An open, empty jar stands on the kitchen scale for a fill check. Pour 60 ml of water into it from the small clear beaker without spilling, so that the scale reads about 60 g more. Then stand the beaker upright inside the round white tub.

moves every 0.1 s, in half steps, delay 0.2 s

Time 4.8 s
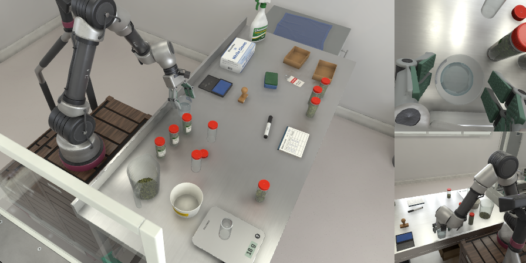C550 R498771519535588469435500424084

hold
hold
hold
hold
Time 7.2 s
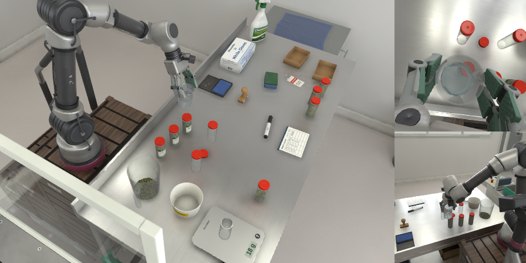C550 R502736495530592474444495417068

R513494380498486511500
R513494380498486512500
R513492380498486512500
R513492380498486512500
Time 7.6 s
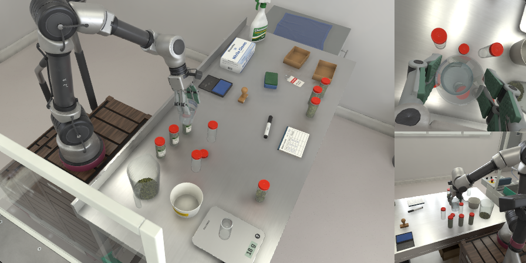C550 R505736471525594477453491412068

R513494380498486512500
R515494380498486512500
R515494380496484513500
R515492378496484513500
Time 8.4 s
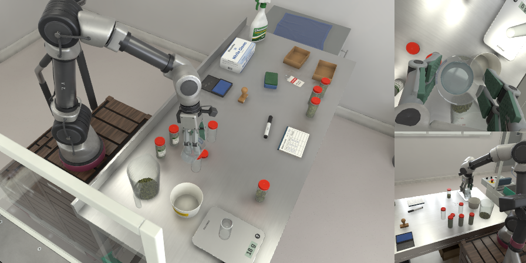C550 R511734423512597481475485404068

R513492378496486515500
R515494380498486512500
R515494380498486512500
R515494378498484512500
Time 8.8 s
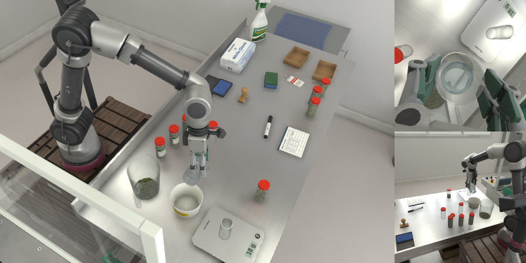C550 R514733399505598482487482402068

R513496380498484514500
R510510387497486517500
R508528397495488519500
R500550425493492519500
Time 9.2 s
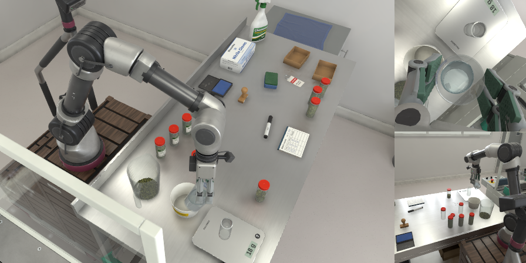C550 R517733375497598482499482402068

R493564457493496519500
R491558483492498515500
R493540495496498511500
R496516501
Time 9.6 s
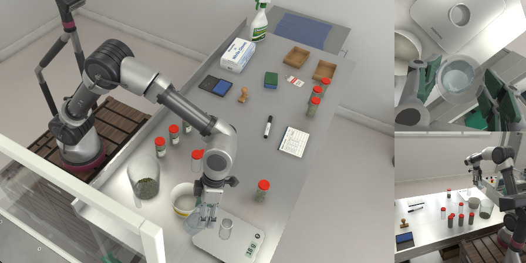C550 R517745364486596478506479402068

hold
hold
hold
hold
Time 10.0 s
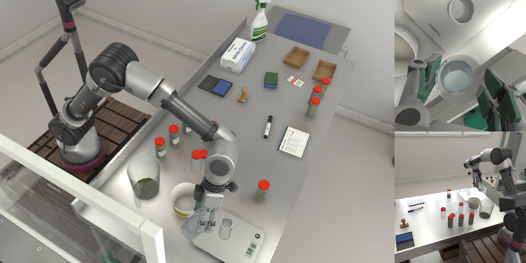C550 R516747364484596477507478403068

R501498504
hold
R501496504
hold
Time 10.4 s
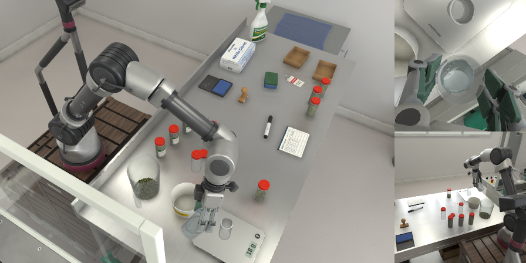C550 R517747364484596477507478403068

hold
hold
hold
hold
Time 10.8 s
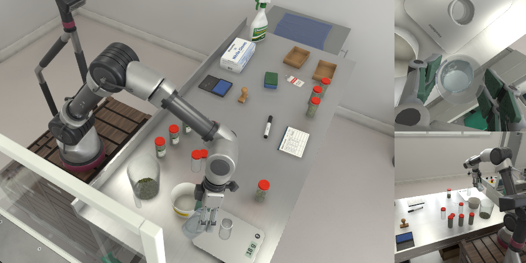C550 R517747364484596477507478403068

R505498503
R512500502498500502500
R527504504
R537506504498500502500
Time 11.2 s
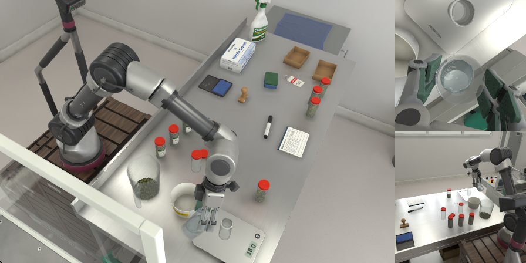C550 R518748364483596477507478403068

R543506505498500502500
R541506504499500504500
R531504503
R521502503499500504500
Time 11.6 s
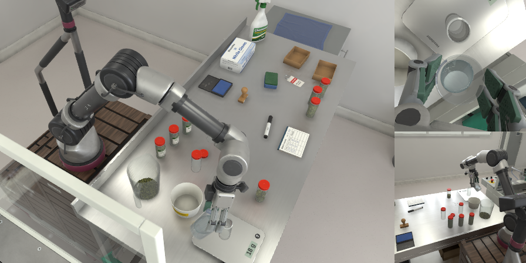C550 R526750365481595476507477403068

R511498502494500515500
R509498503488500528500
R507498505485500535500
R507498505487500534500
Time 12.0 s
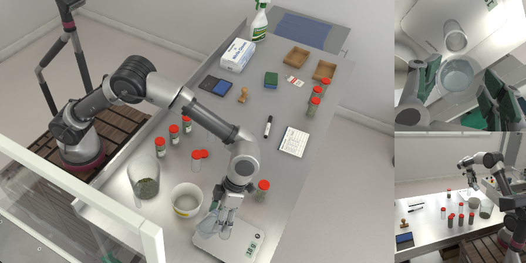C550 R530750365472592473510475404068

R503498504492500524500
R500498502496500513500
R498494502497500507500
R500496500
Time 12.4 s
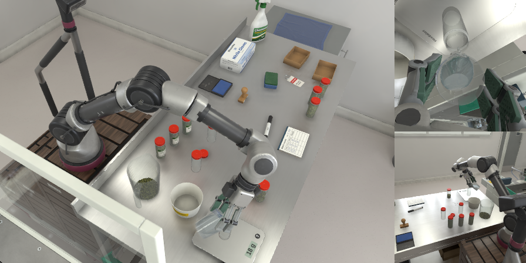C550 R531751366456584467514471406068

R500496502499500504500
R500498500499500506500
R498498502497500507500
hold
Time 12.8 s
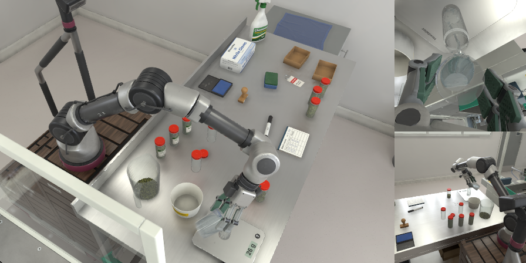C550 R531750366454582466516470406068

R500494502499500504500
R500496502499500504500
R500498502499500504500
R498496502497500505500
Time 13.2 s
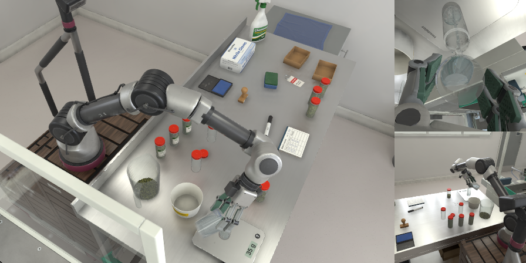C550 R531751366451580466516470406068

R500496500499500506500
R500496502499500506500
R498496502499500504500
R498496502497500505500
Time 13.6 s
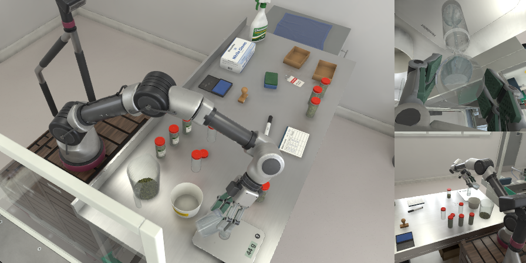C550 R531751366448578465518470406068

R498496500497500505500
R500498502499500504500
R500496502499500504500
R500496502499500504500
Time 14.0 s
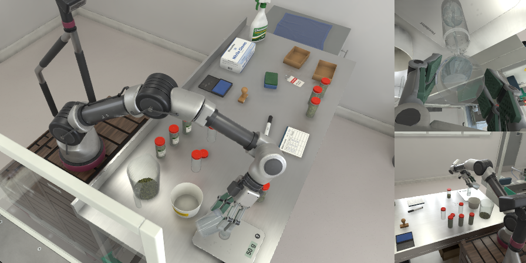C550 R532751366446576464518468407068

R500496502497500505500
R498496502497500505500
R498496502499500506500
R500496500499500506500
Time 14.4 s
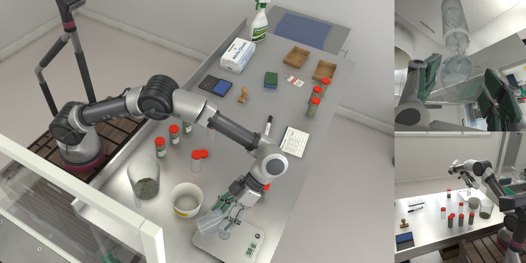C550 R532751366444573462519468407068

hold
R500496502497500505500
R500496502497500505500
R503496504
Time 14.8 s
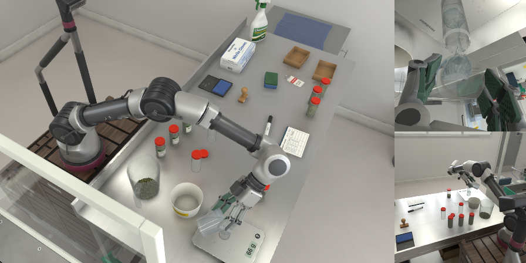C550 R532750366441571462521468408068

R498496502504500489500
R496494501510500472500
R489492498514500461500
R489492498514500461500
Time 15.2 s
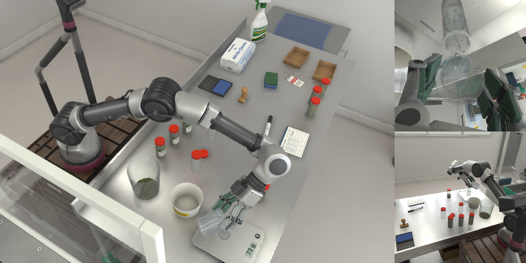C550 R532751366446576463518468407068

R489492498514500461500
R491492497512500462500
R492492499511500468500
R494492501507500479500
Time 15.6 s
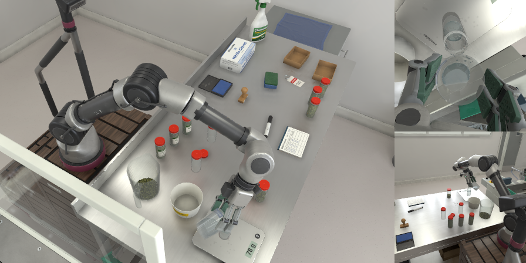C550 R531750366469591471510473404068

R496494503504500489500
hold
hold
hold
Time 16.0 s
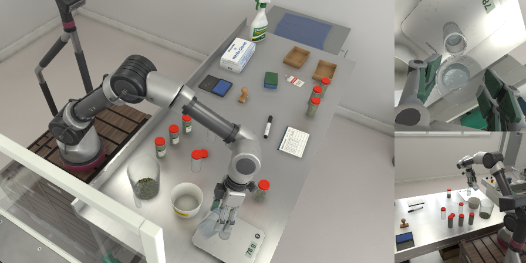C550 R530749366478594475508476403068

hold
hold
R498496500
hold
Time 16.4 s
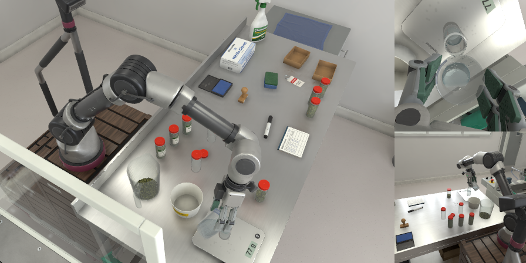C550 R530749366478594475508476403068

hold
hold
R500488502502500498500
R501474504503500493500
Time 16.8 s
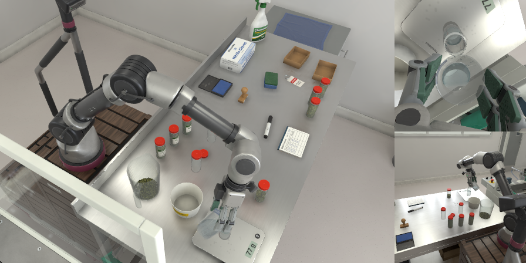C550 R530749365478594475508476403068

R501452504504500485500
R501436506507500479500
R494432515510496474500
R486442527514492471500
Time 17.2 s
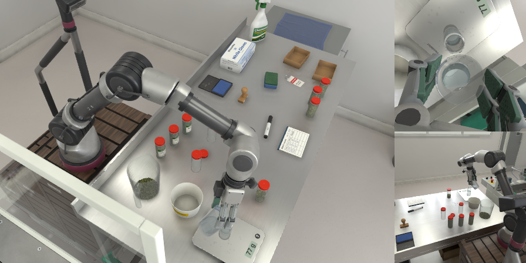C550 R531742366487597478506478403068

R468464542514488471500
R456486554516484471500
R447500561516482471500
R445504563518482473500
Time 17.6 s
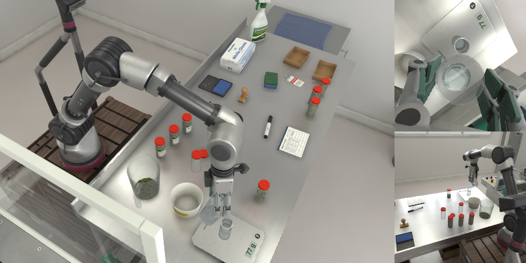C550 R526735373508599487510486401068

R445506563518480473500
R445506563516480473500
R443506564516480473500
R446512565516480473500
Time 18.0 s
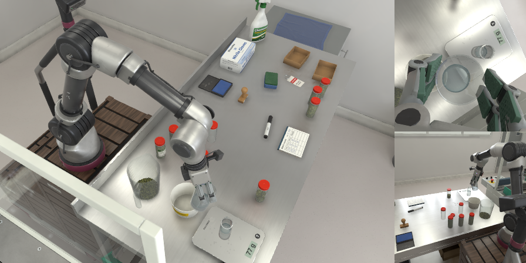C550 R515736386528596500521494402068

R452536556516482475500
R463564545513486482500
R478584526508492489500
R490592512
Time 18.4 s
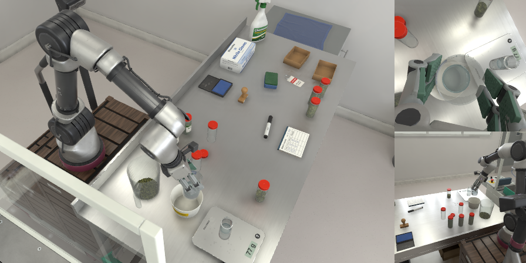C550 R505744397543589513531499405068

R497588505502498500500
R498576502
R498554500
R498532500
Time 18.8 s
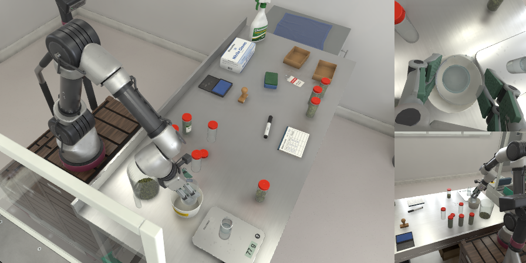C550 R504760398545588516533500406068

R498512500
R498502502
hold
hold
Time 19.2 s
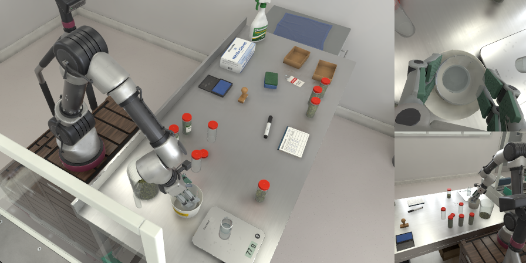C550 R504767398544588516533500406068

R500498502
R500502502
R498506502
R498508502
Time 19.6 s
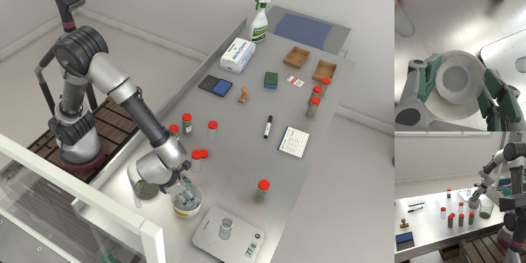C550 R504767398544588516533500406068

R498508500
R498510500
R498510500
R498508502
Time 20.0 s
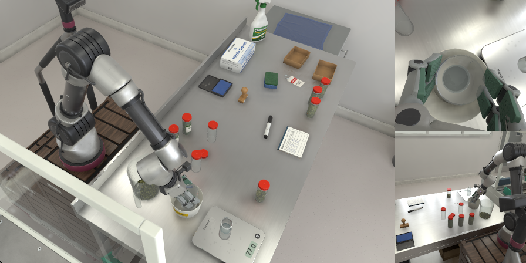C550 R504769398544588516533500406068

R498496502
hold
hold
hold
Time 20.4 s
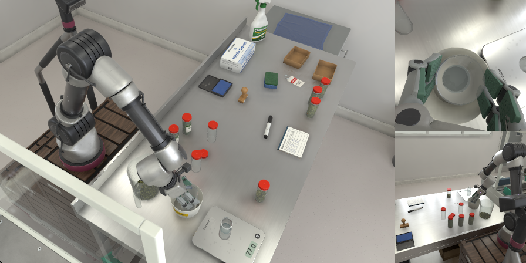C550 R504770398545588516533500406068

hold
hold
R500498502500500500510
R500498502500500500509
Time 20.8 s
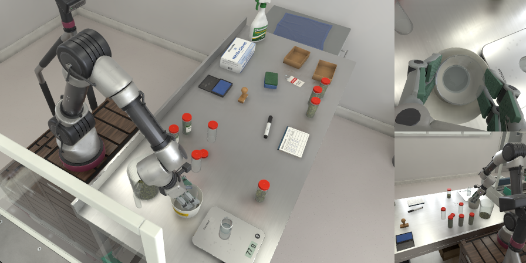C550 R504770398544588516533500406068

hold
hold
hold
hold
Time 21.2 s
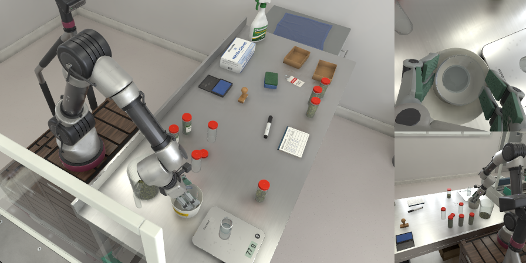C550 R504770398544588516533500406078

R498494502
R498484502
R498468500500500500505
R496440501
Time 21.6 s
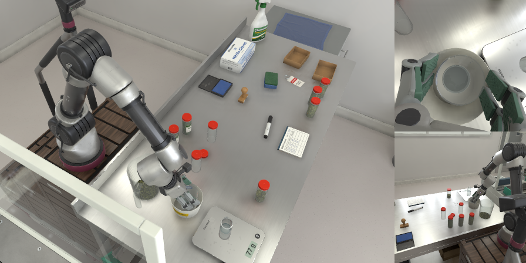C550 R504769398544588516533500406077

R492412499500500500522
R483394497
R475394494498500500515
R477416494
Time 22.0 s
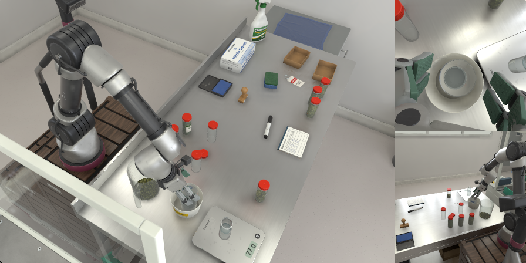C550 R503754397545588516533500406099

R483442497500500500500
R492470499
hold
hold
